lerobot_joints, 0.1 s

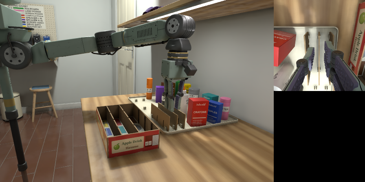R joints -1 99 87 65 83 97 21, 765 -334 888, -1 0 -100, -100 -8 1, 20. Torso joints 613. Base. Camera 495 -831 1082, 26 93 -26, 96 -27 2
{"j1.pos": -1.4, "j2.pos": 98.8, "j3.pos": 86.8, "j4.pos": 65.3, "j5.pos": 82.8, "j6.pos": 96.8, "j7.pos": 21.1, "grip.pos": 16, "t1.pos": 612.8, "forward.pos": 0.0, "left.pos": 0.0, "turn_left.pos": 0.0}

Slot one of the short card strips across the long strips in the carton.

{"j1.pos": -1.5, "j2.pos": 98.5, "j3.pos": 87.1, "j4.pos": 65.6, "j5.pos": 83.1, "j6.pos": 96.3, "j7.pos": 20.9, "grip.pos": 16, "t1.pos": 612.7, "forward.pos": -0.1, "left.pos": 0.0, "turn_left.pos": 0.0}
